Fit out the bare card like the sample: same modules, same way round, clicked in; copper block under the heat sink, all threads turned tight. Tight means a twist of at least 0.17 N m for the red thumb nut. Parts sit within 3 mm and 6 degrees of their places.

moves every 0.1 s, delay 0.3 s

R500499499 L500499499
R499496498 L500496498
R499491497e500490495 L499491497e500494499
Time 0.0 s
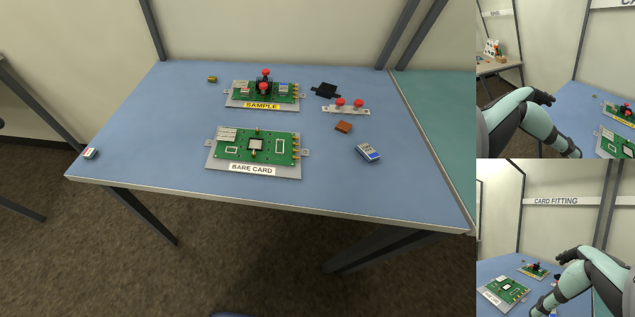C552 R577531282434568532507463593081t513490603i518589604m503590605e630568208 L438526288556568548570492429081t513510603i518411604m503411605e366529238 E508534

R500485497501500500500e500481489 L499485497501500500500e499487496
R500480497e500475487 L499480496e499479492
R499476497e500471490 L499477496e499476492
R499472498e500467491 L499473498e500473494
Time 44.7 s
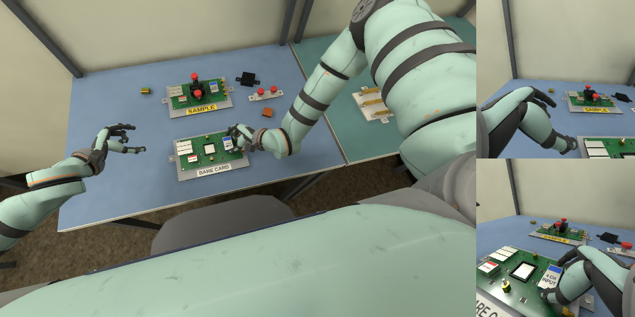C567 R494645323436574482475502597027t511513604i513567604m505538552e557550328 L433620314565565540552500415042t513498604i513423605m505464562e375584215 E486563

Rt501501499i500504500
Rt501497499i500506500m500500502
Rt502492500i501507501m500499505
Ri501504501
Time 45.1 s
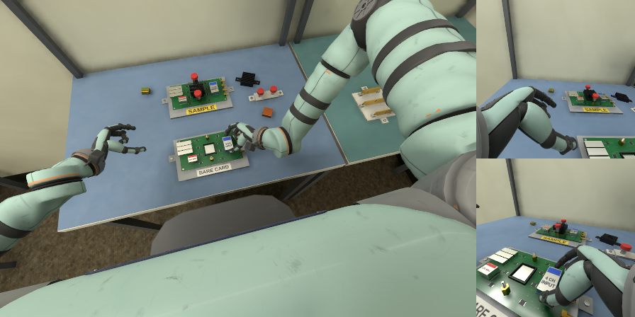C567 R494644324435574482475501597032t511510604i512571603m505538552e557549329 L432620314565565540552500415042t513498604i513423605m505464562e375585216 E486563

Rt502495501i501500502m500500505
Rt501500500i501497501m500500505
Ri500497501m500500505
Rt500502500
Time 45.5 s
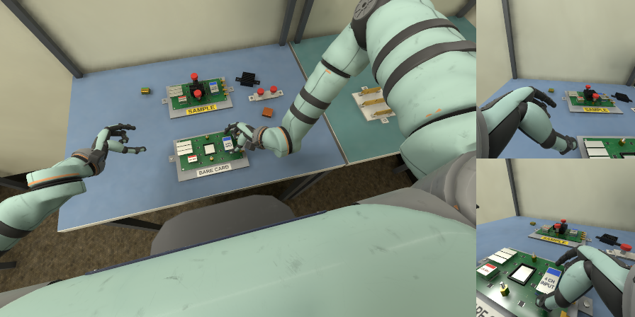C567 R494644324435574482475501597042t512503604i512576605m505537557e558549328 L433620314565565540552500415042t513498604i513423605m505464562e375585215 E486563

hold
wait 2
R501497499
R501490499
R502482501500503500500
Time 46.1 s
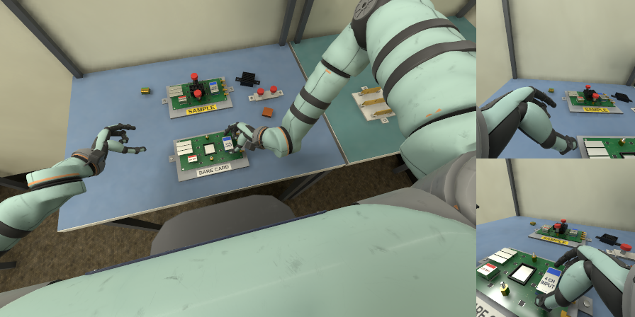C567 R494644324435574482475501597039t513504604i512574606m505537562e558549328 L432620314565565540552500415042t513498604i513423605m505464562e375584215 E486563

R507480504500512500500
R513481508500521500500
R516485510501527500500
R517489510501530500500
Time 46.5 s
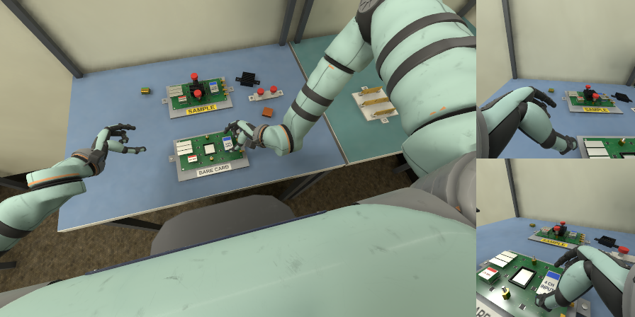C567 R494640324435574483477501597039t513504604i512574606m505537562e558546329 L432620314565565540552500415042t513498604i513423605m505464562e375584215 E486563

R518492511500531500500
R517494511500532500500
R517496512501532500500
R516497512501532500500
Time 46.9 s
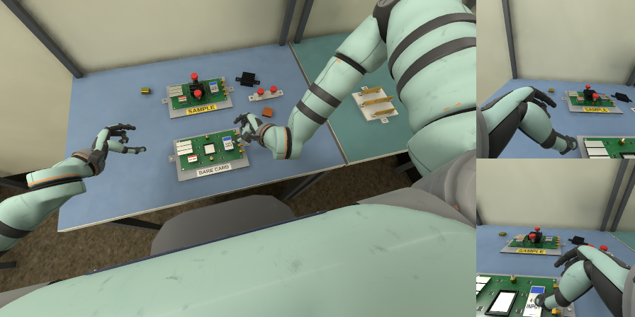C567 R500634329434574509515501599038t513504604i512574606m505537562e565547328 L432620314565565540552500415042t513498604i513423605m505464562e375584215 E486563

R516498511501532500500
R516499512501531500500e495521496
R515500513501531500500
R515501512500532500500
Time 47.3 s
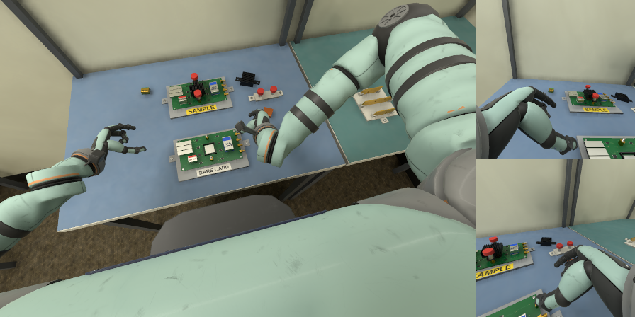C567 R508632336446575539559501581038t513504604i512574606m505537562e569557326 L432620314565565540552500415042t513498604i513423605m505464562e375584215 E486563

R516502513500532500500
R515503513500531499500
R515504513500531499500
R515506513500531500500
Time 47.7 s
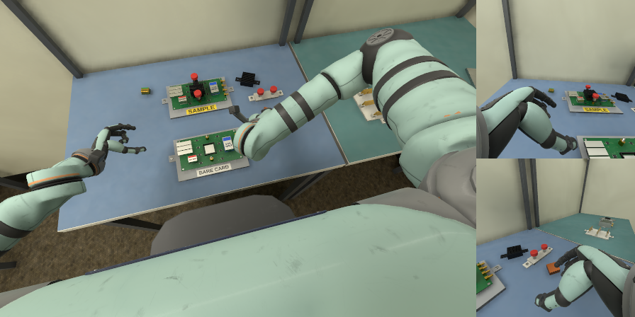C567 R516633343474574561592501538038t513504604i512574606m505537562e565566325 L432620314565565540552500415042t513498604i513423605m505464562e375585215 E486563

R514508512500528500500
R511509510500523500500
R508510507500516500500
R506511503500509500500
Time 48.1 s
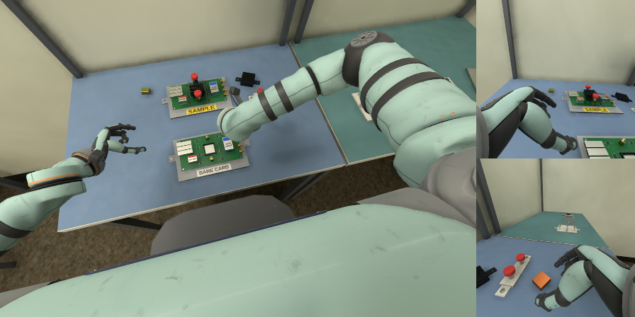C567 R523635349501574567600500498038t513504604i512574606m505537562e559566325 L433620314565565540552500415042t513498604i513423605m505464562e375585215 E486563

R503506500500504500500
R502501500
hold
R501499499
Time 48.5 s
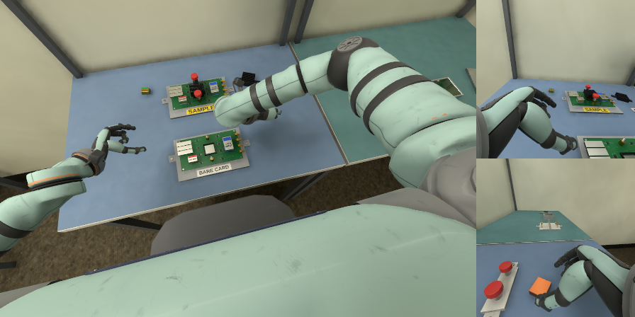C567 R527640352519574564596500471038t513504604i512574606m505537562e554569324 L433620314565565540552500415042t513498604i513423605m505464562e375585215 E486563

R501499500t500503500i500498500
R503504506t500505500i500496500
R505509512t500505500
R504514511t500505500i500495500
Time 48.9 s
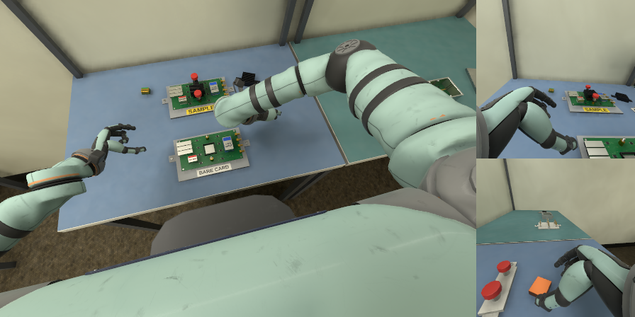C567 R527641352520574564596500471038t513505604i512573606m505537562e554569324 L433620314565565540552500415042t513498604i513423605m505464562e375585215 E486563

R503516506t501524497i502477496m500500498
R502512502t501508500i501492500m500499500
R501507500t500496500i500504500
Rt499488501i499513501m500500501
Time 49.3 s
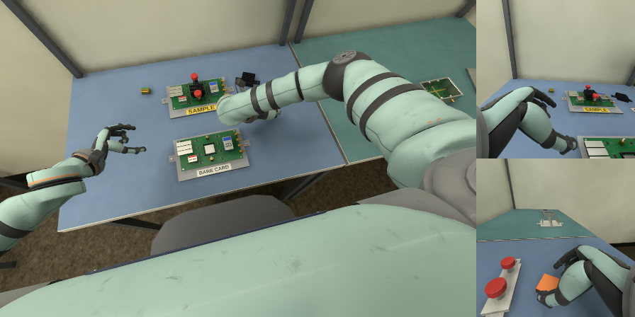C567 R529647357520575564596500471025t513513604i513564605m505537562e554575322 L432620314565565540552500415042t513498604i513423605m505464562e375585215 E486563

R501502499t498489500i499511500
Rt499496500i500504500
R501499499i499500500
Rt500506500i500497500
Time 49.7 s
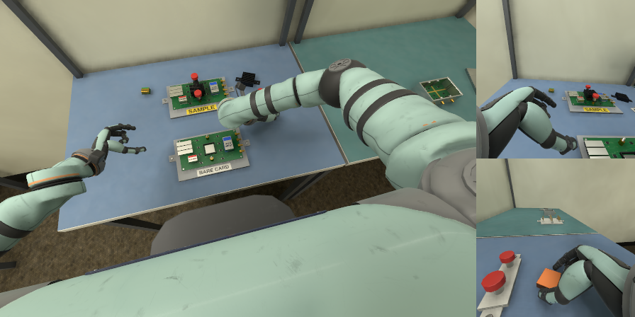C567 R529649357520574564596500471028t513511604i513568605m505536562e554577321 L433620314565565540552500415042t513498604i513423605m505464562e375585216 E486563

Rt500511500i500491500
Rt500513500i500488500
Rt500511500i500488500
Rt500503499i500497499
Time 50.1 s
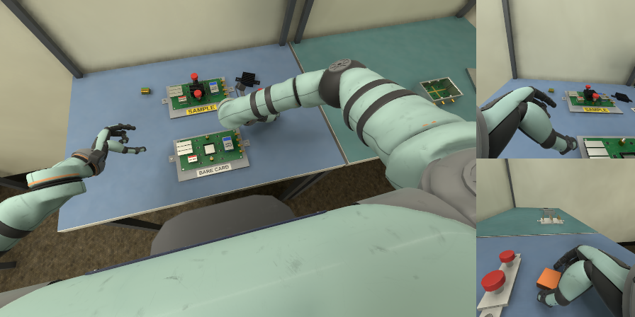C567 R529649357520574564596500471027t513513604i512567605m505537562e554577321 L433620314565565540552500415042t513498604i513423605m505464562e375585215 E486563

Rt501509498i502491498m500500498
Rt502517495i503483495m500500497
hold
Rt501520494i502480494m500500497
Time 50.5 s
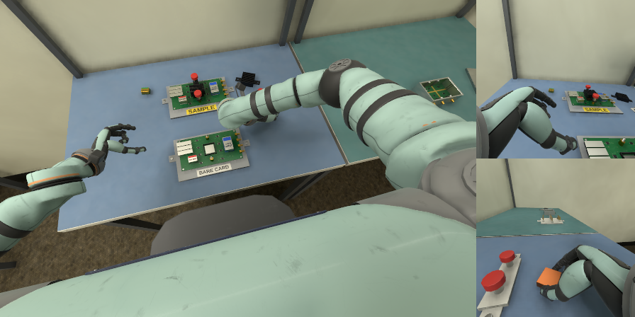C567 R529649357520574564596500471018t513518604i513561605m505537562e554577321 L433620314565565540552500415042t513498604i513423605m505464562e375585215 E486563

Rt501519495m500500497
hold
Rt502519495m500500497
hold
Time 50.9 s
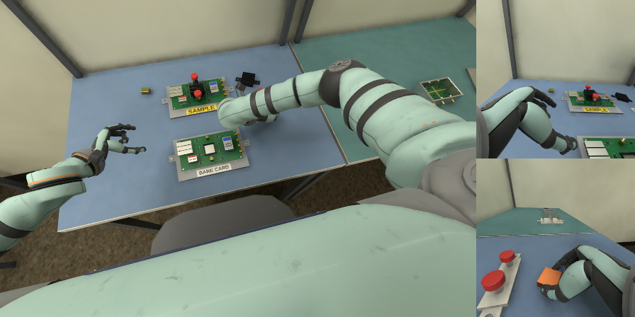C567 R529649357520574564596500471016t513520604i513560605m505537559e554577321 L433620314565565540552500415042t513498604i513423605m505464562e375585215 E486563

R501497499
R501492499m500500498
R499485499
R494477495500498500500
R489470489500496500500m500501499
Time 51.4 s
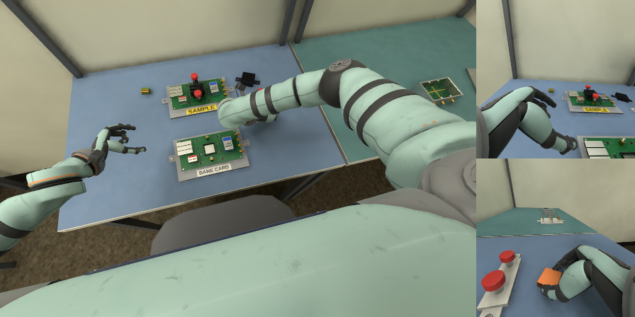C567 R529649357519574564596500471017t512519604i512560605m505537555e554576321 L433620314565565540552500415042t513498604i513423605m505464562e375585215 E486563

R479470481500493500500
R470474475500491500500
R464479471500489500500
R462485469500488499500e461481500
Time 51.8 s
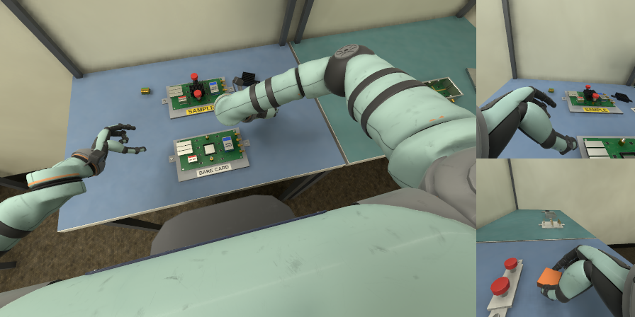C567 R524639354516574565597500475017t513519604i512560605m505537553e553567325 L432620314565565540552500415042t513498604i513423605m505464562e375585215 E486563

R462491469500488499500
R462495469500489500500
R462499468500489500500
R462503468500488500500
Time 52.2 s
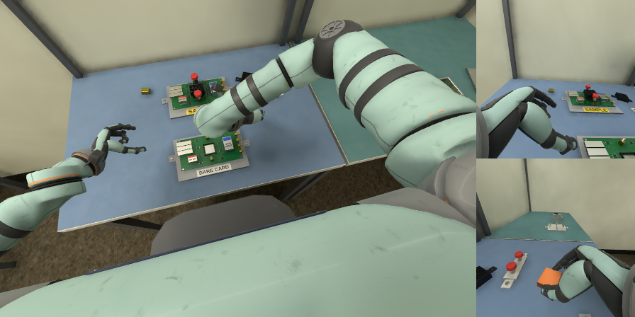C567 R510631343506574567600500490017t513519604i512560605m505538553e542560326 L433620314565565540552500415042t513498604i513423605m505464562e375584215 E486563

R463508469500488500500
R465513471500489500500e475520480
R472517477499491500500
R481518484499493501500
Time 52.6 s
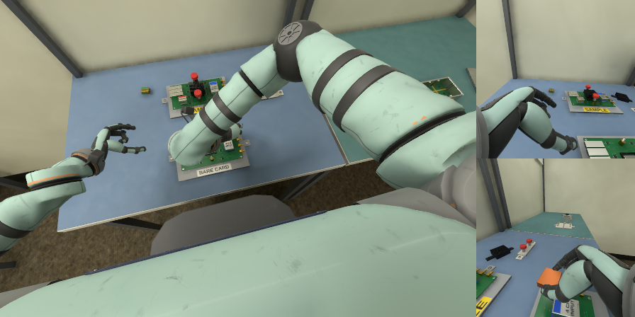C567 R490632328494574567599499510017t513519604i512560605m505538553e521561318 L433620314565565540552500415042t513498604i513423605m505464562e375584215 E486563

R491516490500496501500
R498511496e503518493
R501505498e505513497
hold
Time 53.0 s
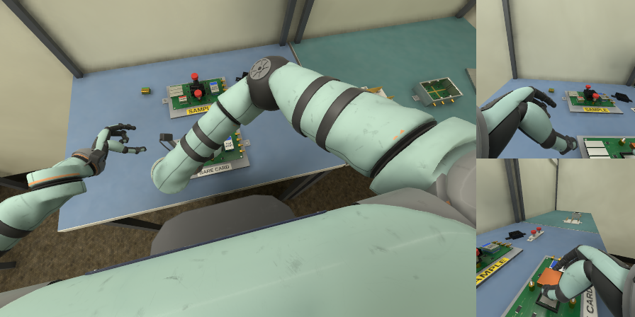C567 R479640319486574565597499522017t513519604i512560605m505538553e515571311 L433620314565565540552500415042t513498604i513423605m505464562e375585216 E486563

hold
hold
R501500500500499500500
R501503501
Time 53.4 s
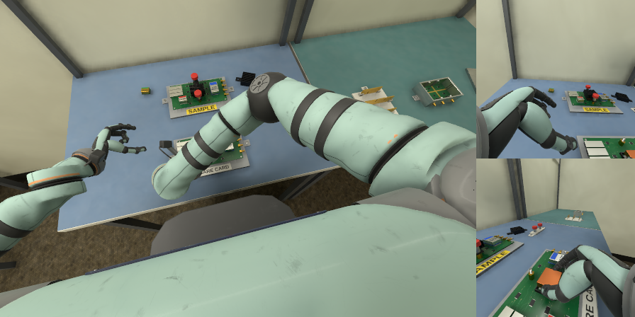C567 R478642318485574565597499523017t513519604i512560605m505538553e516574310 L433620314565565540552500415042t513498604i513423605m505464562e375585215 E486563

R502504500500499500500
R502503499
R501501499
R501501499
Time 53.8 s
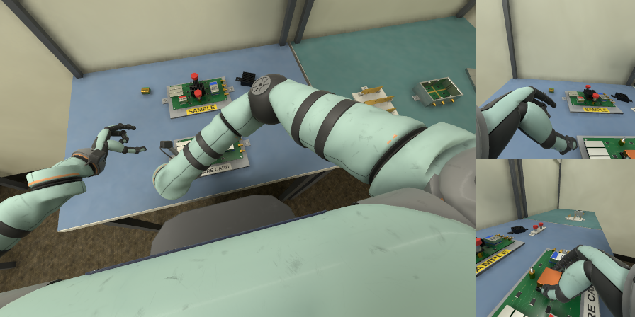C567 R479644319485574565597499524017t513519604i512560605m505538553e517576310 L433620314565565540552500415042t513498604i513423605m505464562e375585215 E486563

hold
hold
Rt501515496i503485496
Rt500505499i501495499
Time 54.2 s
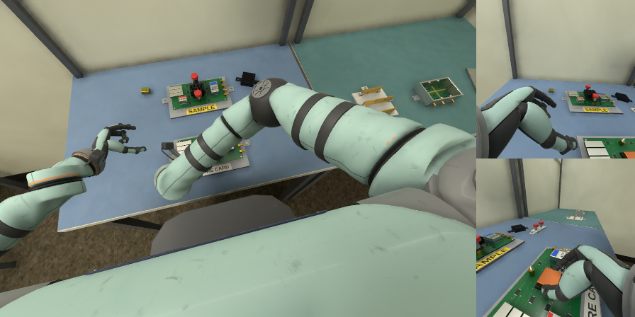C567 R479645319485574565597499524017t513519604i512560605m505538553e518577310 L433620314565565540552500415042t513498604i513423605m505464562e375585216 E486563

Rt500499500i500501500
Rt500499500i499501500
Rt500498500i499501500
Rt500498500i500502500
Rt500494500i500506500m500500501
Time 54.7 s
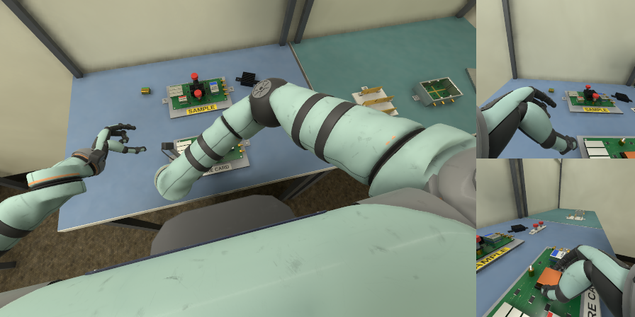C567 R479645319484574565597499524019t513518604i512561605m505538553e518577310 L433620314565565540552500415042t513498604i513423605m505464562e375585216 E486563

Rt500494500i501506500m500499504
R501499499i501503500m500500505
Rt500498500m500500505
Rm500500505
